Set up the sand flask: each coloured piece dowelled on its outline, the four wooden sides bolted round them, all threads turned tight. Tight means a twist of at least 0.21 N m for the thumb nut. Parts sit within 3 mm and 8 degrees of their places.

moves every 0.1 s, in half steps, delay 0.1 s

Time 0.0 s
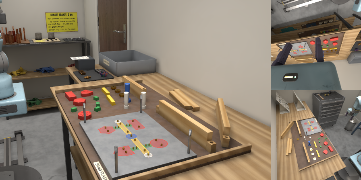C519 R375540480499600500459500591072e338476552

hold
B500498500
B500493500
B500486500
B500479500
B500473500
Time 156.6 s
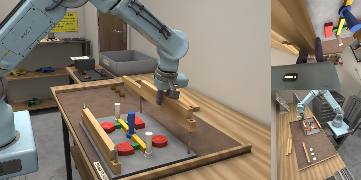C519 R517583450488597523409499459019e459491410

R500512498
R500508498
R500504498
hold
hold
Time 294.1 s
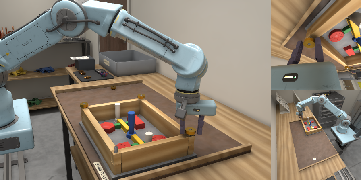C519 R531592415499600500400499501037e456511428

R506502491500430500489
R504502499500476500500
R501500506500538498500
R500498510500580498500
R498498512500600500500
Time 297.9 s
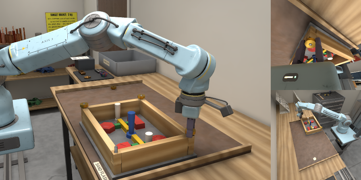C519 R535592412500600499467499406028e468525458

R506492493500430500509
R509492494500406500500
R516502503502396500500
R515502507502392500500
R513500507500390500500
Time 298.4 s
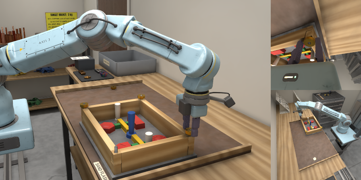C519 R537591411500600500540500408037e467524452

R512500511498388500500
R509502514500388500500
R505500515500388500500
R503502515500390500500
R499502516500390500500
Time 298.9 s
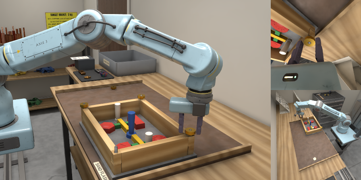C519 R540591414500600500599500490037e466522446

R497500516500388500500
R493498515500390500500
R491502514498388500500
R486502509498388500500
R484500507500390500500
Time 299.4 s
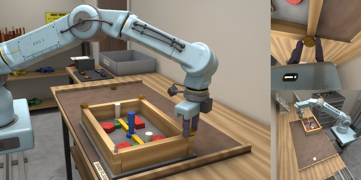C519 R538592419500600499557501582037e464518444

R485500505500390500500
R484500501500390500500
R484500497500390500500
R487500493500390500500
R488500491500392500500
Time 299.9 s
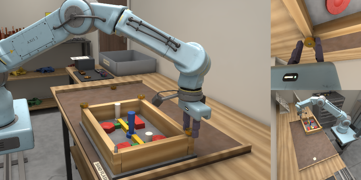C519 R534592419500600500457500590037e460512438

R488500489500394500500
R490500488500394500500
R495500487500394500500
R497500485500396500500
R501500484500400500500
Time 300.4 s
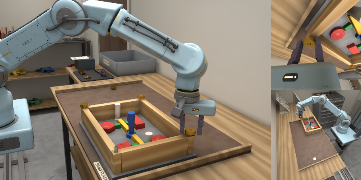C519 R531592416499600499401499510037e457511430

R505500487500412500500
R506502491500428500489
R502502498502478500500
R501500506502538500500
R498498510500580500500
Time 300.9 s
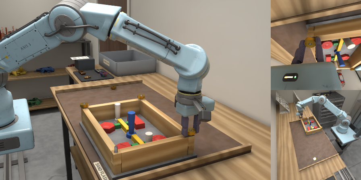C519 R532592414499600500409500459028e456513425

R498498512498600500500
R499498512500606500496
R502498511500604500500
R504498509500604500500
R506498509500606500500
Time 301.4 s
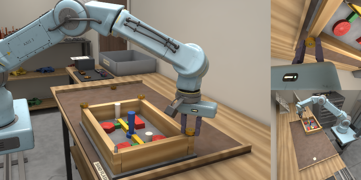C519 R533592417500600500413500550028e458511432

R509498508500610500500
R511498506500610500500
R512498502500610502500
R512498501500608502500
R513498497500610500500
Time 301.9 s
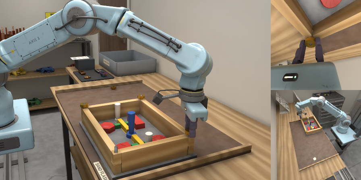C519 R536592419499600500500500600027e461513439

R511498494500610500500
R512496492500608500500
R508496490500608502500
R507496487500612502500
R505496485498612500500
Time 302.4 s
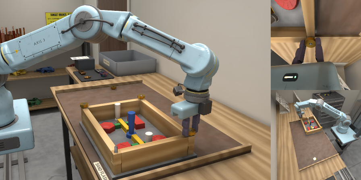C519 R539592417499600500586500550027e464519445

R501496484498608500500
R499496484500610500500
R495496485500610500500
R493496486500610502500
R490496488500608502500
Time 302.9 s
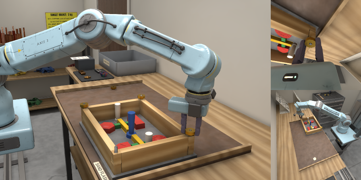C519 R539592414500600500586500449027e467522449

R488496489500608500500
R486496491500612500500
R485496495500614500500
R484496497502618500500
R486494499502594500500
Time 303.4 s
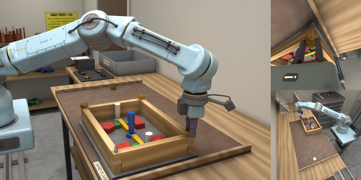C519 R536592412500600499498499400027e468524454

R492494500500546502500
R496496499500512502500
hold
hold
R501498494500466500510
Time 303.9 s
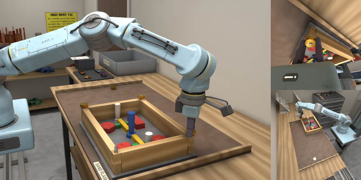C519 R535592412499600499466499406027e468525457

R506498491500428500509
R509500494500406500500
R516502503500392500500
R515502507500388500500
R514500509500388500500
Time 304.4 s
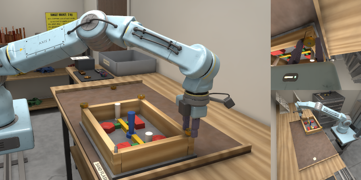C519 R537592411500600499542499409037e467524452

R512500513500390500500
R509500514500386500500
R505500513500388500500
R503500515500388500500
R499500516500386500500
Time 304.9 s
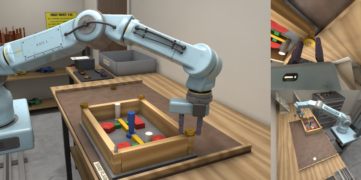C519 R540592415500600500600500493037e466523447

R495500515500390500500
R491500514500388500500
R489502514500390500500
R488500510498388500500
R486500507498388500500
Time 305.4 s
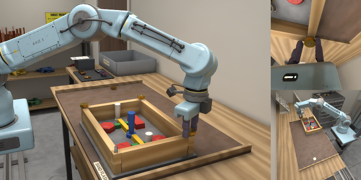C519 R538592419500600500554500584037e464517444

R485500503500390500500
R484500499500390500500
R484500497500388500500
R485500495500390500500
R486500491500390500500
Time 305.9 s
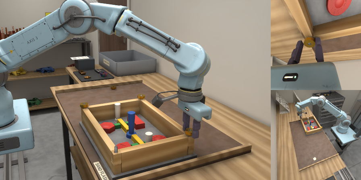C519 R534592419500600500453500588037e460512438

R490500488500394500500
R494500489500410500500
R498500489500434500500
R499500494500460500500
R500500498
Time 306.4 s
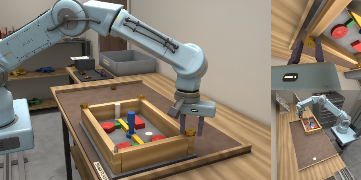C519 R532592416499600500404499526037e457511430

hold
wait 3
R500502500
R500504500
hold
hold
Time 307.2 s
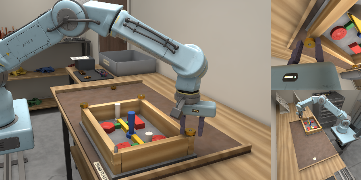C519 R532592416499600500403499524037e457511430

hold
R500500500500500500463
hold
hold
hold
hold
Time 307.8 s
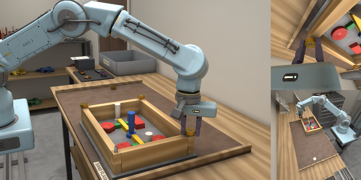C519 R532593416500600500403500524027e457511430

hold
R497498503500514500500
R501496506500546500500
R504496509500576500500
R508496510500596500500
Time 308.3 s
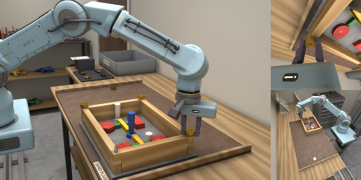C519 R533593416500600500408500539027e458512431

R510496510500604500500
R512496509500608500500
R513496505500610500500
R514496503500610500500
R515496499500610500500
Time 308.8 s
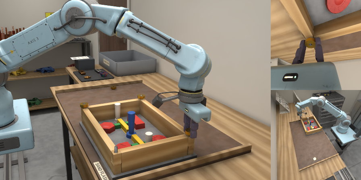C519 R535593419500600500481500598027e461513439

R513496497500608500500
R511496494500608500500
R510496492500608500500
R508496490500610500500
R507496487500608500500
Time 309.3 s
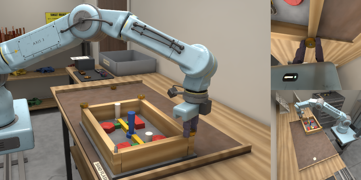C519 R538593418500600500575500566027e464518445

R503496486500608500500
R501496486500608500500
R497496485500608500500
R495496487500610500500
R492496488502608500500
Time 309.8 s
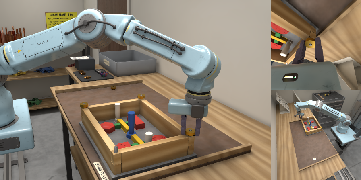C519 R539593414500600499595500468027e467522448

R490496490502608500500
R488496491500604500500
R489496494500592502500
R491496496502572500500
R494496499500538500500
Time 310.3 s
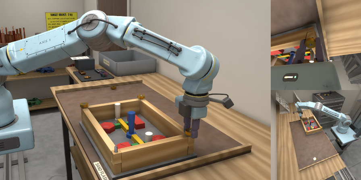C519 R537593412500600499528500404027e468524453

hold
R498496500
hold
R498496500500500500510
R498496500500500500508
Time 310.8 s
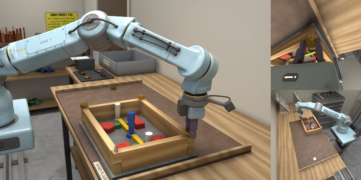C519 R536593412500600499512499401027e468524454

hold
hold
R500492500
R500468498
R493456515500490500500
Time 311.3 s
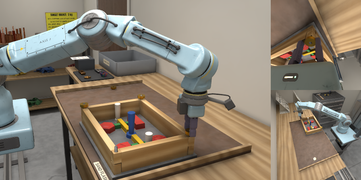C519 R536590412500600499512499401035e467524454

R477464550500468500500
R463480586500444500500
R452492608500422500500
R450500610500408502500
R453502607500402502500
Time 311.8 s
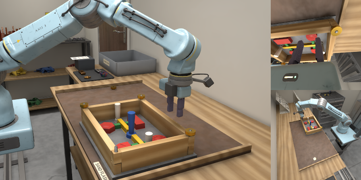C519 R528584431500600500557499418035e460508466

R456502603500400500500
R457500597500400500500
R457500595500400502500
R461502588500402502500
R464502584500402500500
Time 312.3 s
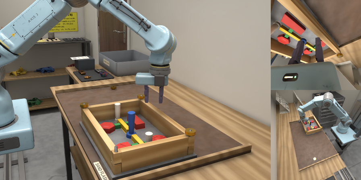C519 R516584458500600500600500500035e448493476

R464500582500402500500
R464500584500400502500
R465502580500404502500
R465502578500402500500
R465500580500400500500
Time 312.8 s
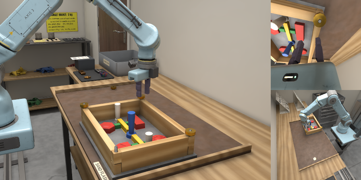C519 R506585481499600499559501581035e440486478

R467500577500402500500
R465502578500402500500
R465502578500400500500
R465500578500402500500
R465500580500400500500
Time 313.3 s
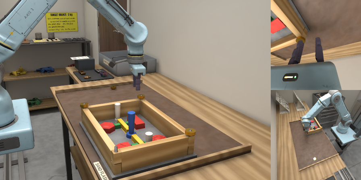C519 R497585503500600499468501595035e436483480

R465500580500404500500
R465502580500404500500
R464502582500402500500
R461502586500400500500
R461502588500400502500
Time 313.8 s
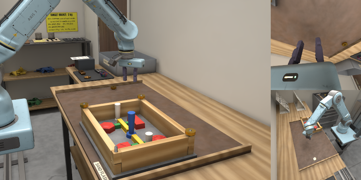C519 R487585526500600499404500529035e436484484

R460502590500402502500
R460502594502404500500
R456512599502400500500
R456528601500402500500
R460546594500410500500
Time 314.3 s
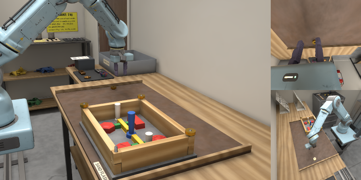C519 R476587552500600499421499439035e439490493

R468558575500426500500
R477560552500444500500
R487550532502468500500
R492532517502486500500
R497516505
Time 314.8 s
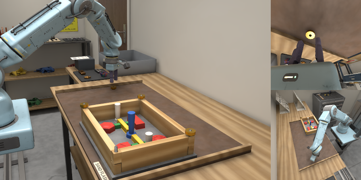C519 R469601568500600499463499407035e443503505

hold
R502500498500500500500
hold
hold
hold
R498514500
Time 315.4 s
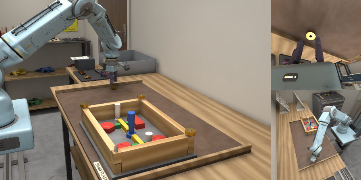C519 R469603568500600499464499407035e444505506

R498530500e512518502
R500534500
R502530498
R500520502
R501512504
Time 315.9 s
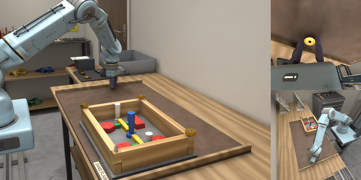C519 R469609568500600499464499407035e446508507

hold
hold
R500500500500500500485
hold
hold
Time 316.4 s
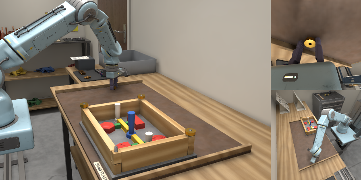C519 R469611569500600499464499407032e446510508

hold
hold
hold
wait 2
R500480490500502500500
R501460478500504500500
